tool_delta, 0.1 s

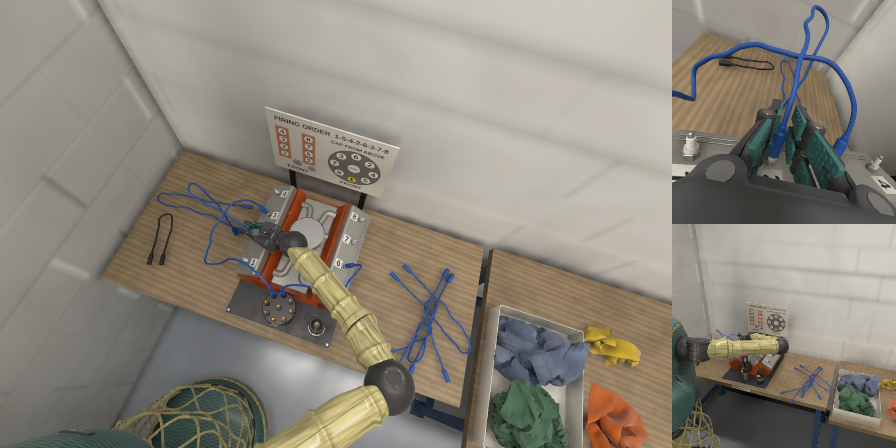R -239 1096 452, -73 53 43, 45 -9 89, 15. Base. Camera 1303, 6 91 40, 100 -6 0

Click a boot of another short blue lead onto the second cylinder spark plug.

R501500500500500500515 B500500500
